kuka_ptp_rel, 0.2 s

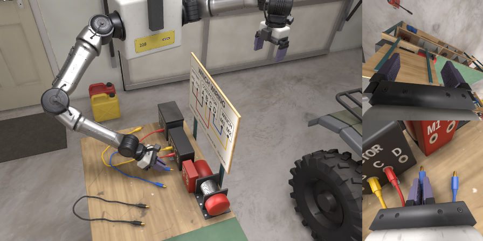R joints 51 52 -91 96 -116 12 -4, 515 -205 41, 47 61 -64, 79 -61 0, 8. L joints 112 37 -92 82 -74 102 -41, 579 224 507, 3 -2 -100, 100 5 3, 94. Torso joints 480. Base. Camera 1232 -548 1026, -63 39 -67, 51 86 1

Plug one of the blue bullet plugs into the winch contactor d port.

R: PTP_REL {A1 5.29, A2 -0.26, A3 -6.56, A4 -1.06, A5 23.00, A6 -2.46, A7 -21.64}
R: GRIP(0.2)
L: PTP_REL {A1 0.00, A2 -0.08, A3 0.01, A4 -0.12, A5 -0.02, A6 -0.02, A7 -0.04}
